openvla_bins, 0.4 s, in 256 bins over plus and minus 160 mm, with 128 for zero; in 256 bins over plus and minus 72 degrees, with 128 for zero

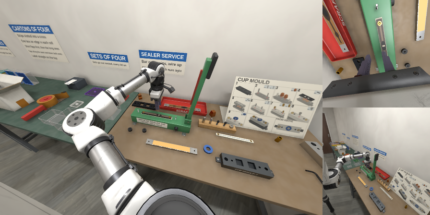R -18 -12 655, 2 75 66, -25 64 -73, 32. Base. Camera 1339, 0 -76 -65

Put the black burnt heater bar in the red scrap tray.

110 141 120 128 128 128 75 128 128 128
